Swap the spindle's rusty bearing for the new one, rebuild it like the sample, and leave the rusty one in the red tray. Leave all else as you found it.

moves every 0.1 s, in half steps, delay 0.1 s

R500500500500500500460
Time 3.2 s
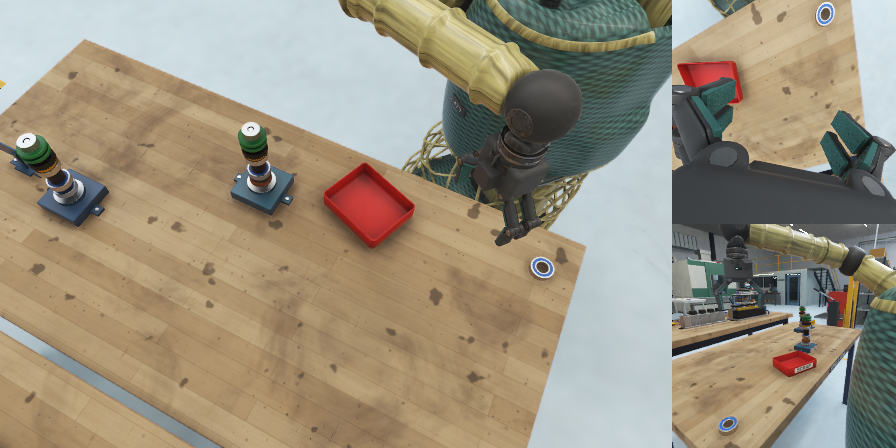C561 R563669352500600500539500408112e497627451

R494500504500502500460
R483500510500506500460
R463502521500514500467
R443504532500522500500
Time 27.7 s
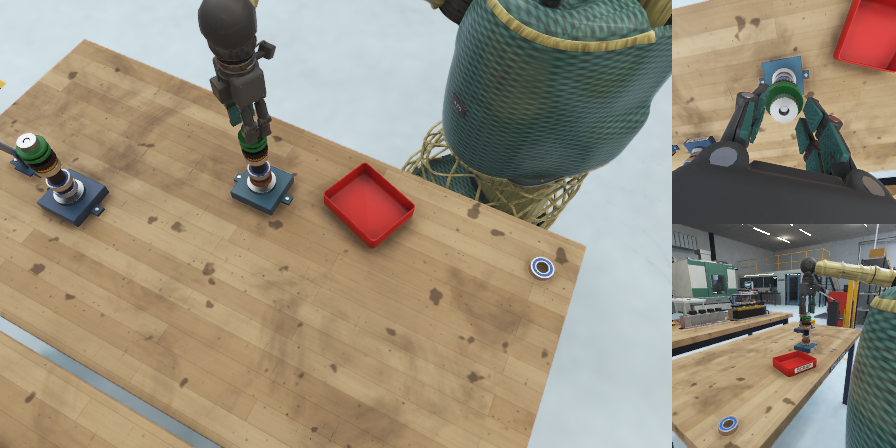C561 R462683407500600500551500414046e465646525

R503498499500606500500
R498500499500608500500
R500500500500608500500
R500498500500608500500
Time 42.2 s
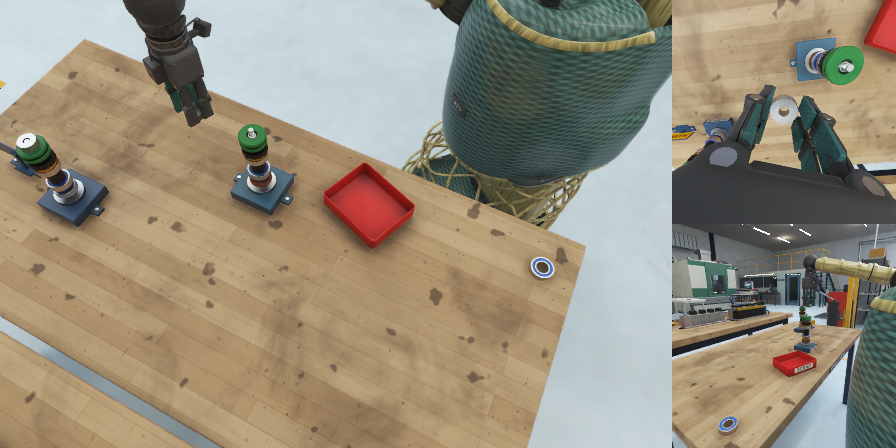C561 R435675410501600500561500421033e465645523

R433530508499538502500
R437536510499538502500
R443544506499538502500
R447548505499536502500
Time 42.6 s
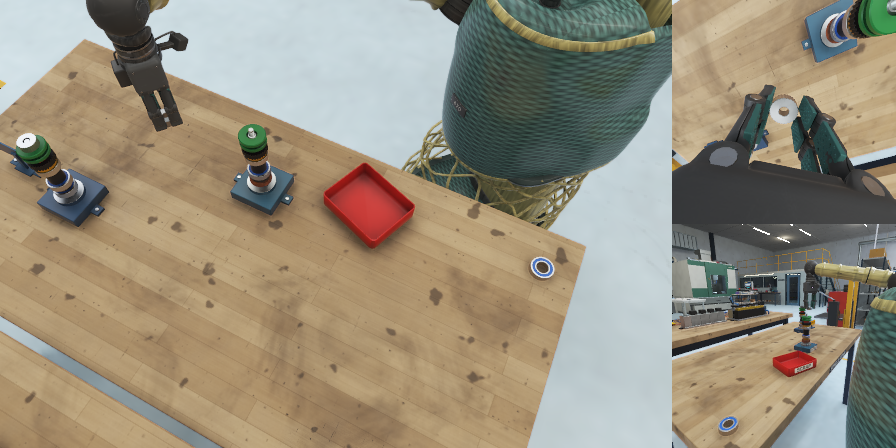C561 R420681412500600500536500407033e464648521

R452554505502536501500
R458558506502538501500
R465564504499538502500
R472566505499536502500
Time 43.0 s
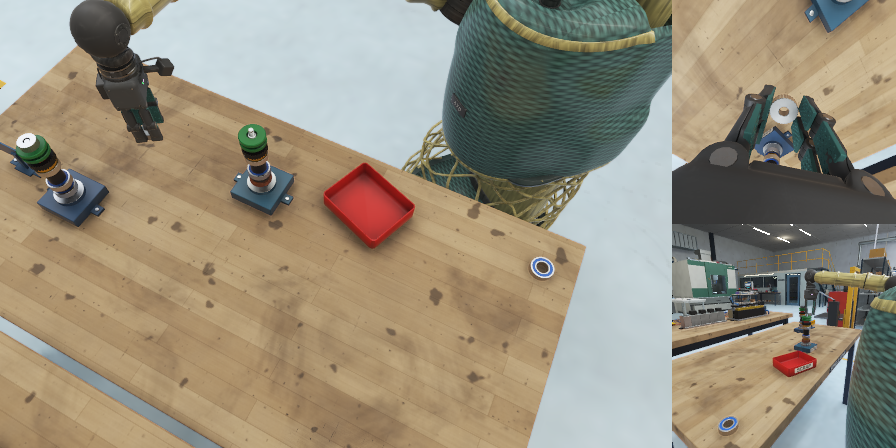C561 R409693413500600501509501400033e462653519

R477568503500536500500
R482570501500538500500
R488570501500538500500
R493570501499536502500
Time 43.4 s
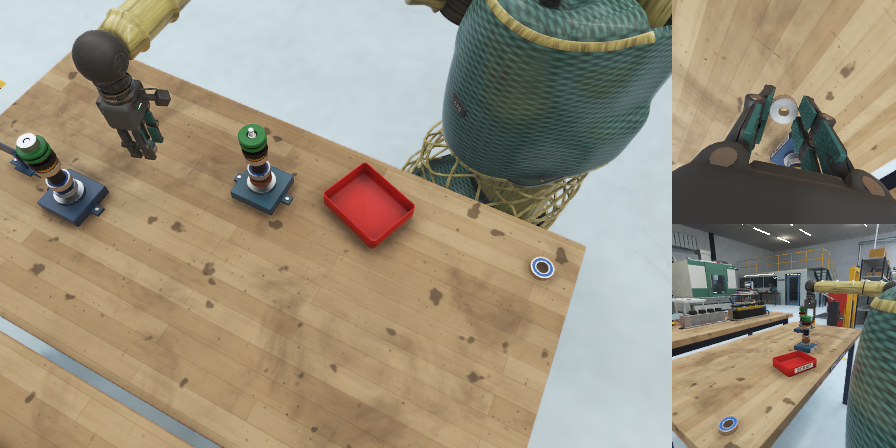C561 R404709414500600500480501402033e460659519

R496572500499536502500
R498570499500536500500
R500564500500534500500e492534503
R502556501500528500500e494528504
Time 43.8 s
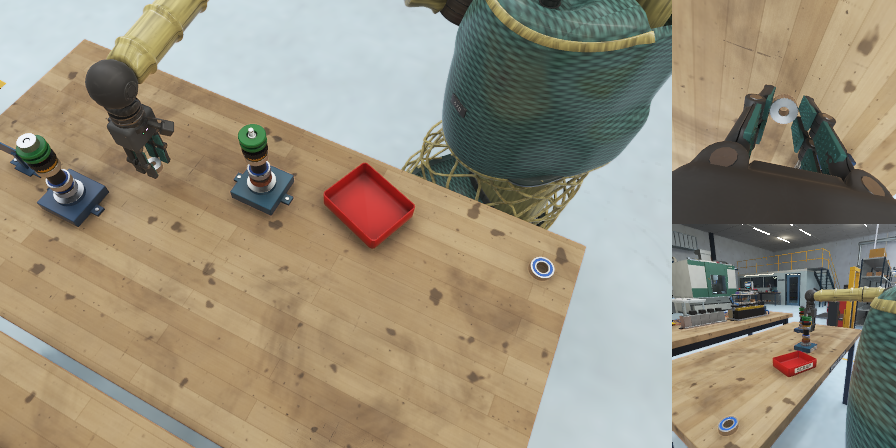C561 R402725414500600500454500411033e459665520

R502540501498516499500e496518505
R503524499
R501510498
hold
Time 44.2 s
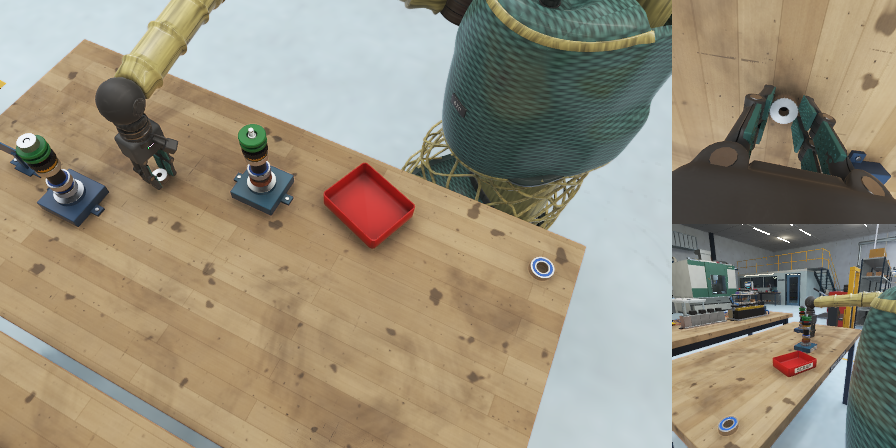C561 R402734414500600500442500418034e458669520

hold
R500502500
R500500500500500500517
hold
hold
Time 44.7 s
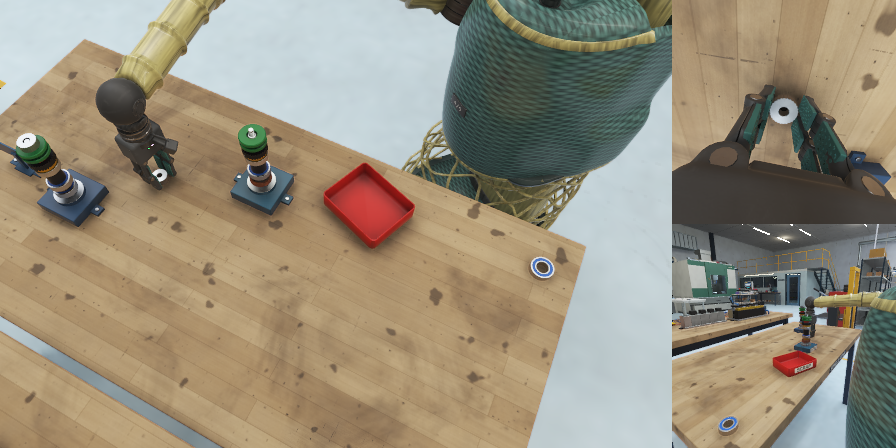C561 R402734414500600500442500418034e458669520

hold
R501496498
R501484498
R500470500500502500500
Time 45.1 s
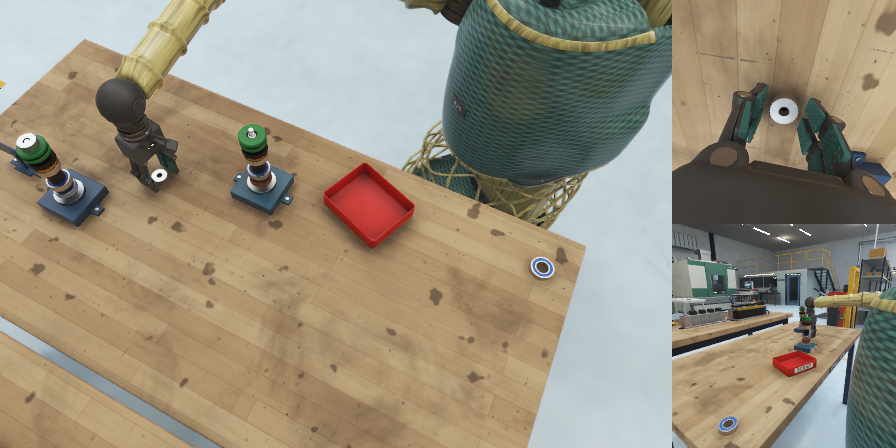C561 R402734414500600500442500418051e458669520

R502452501500510500500
R502440501502520501500
R503434499502528501500
R503434497500534500500
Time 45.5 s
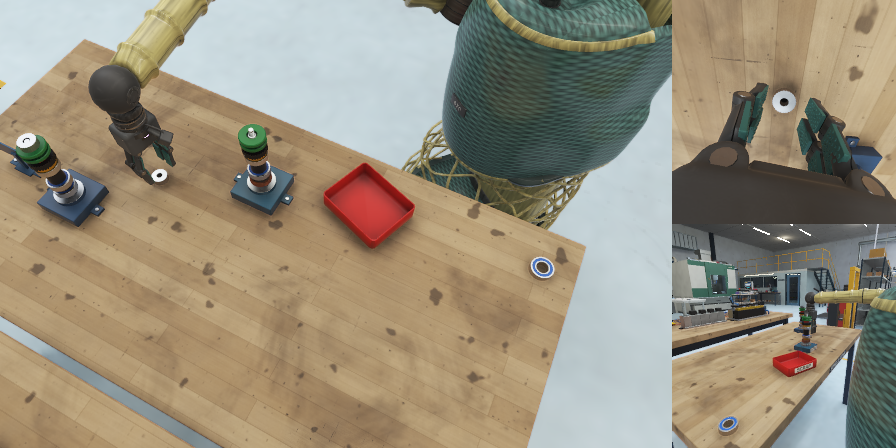C561 R402725414500600500436500423051e459664520

R504436500500536500500
R506438501500538500500
R512438499500538500500
R514438497500536500500
